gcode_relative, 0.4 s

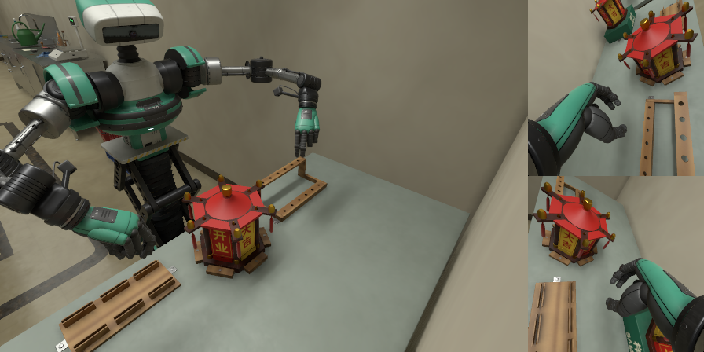R 543 -322 237, -1 2 -100, 56 83 1, 28, tips 15 25 124, 24 68 125, 6 68 125, -10 40 66, -21 40 60. L 541 269 241, 1 0 -100, -57 82 -1, 40, tips 15 -20 124, 23 -75 125, 6 -74 125, -10 -40 66, -22 -39 60. Base. Camera 1020 -428 689, -57 61 -55, 74 68 -1

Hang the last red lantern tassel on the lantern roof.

M2
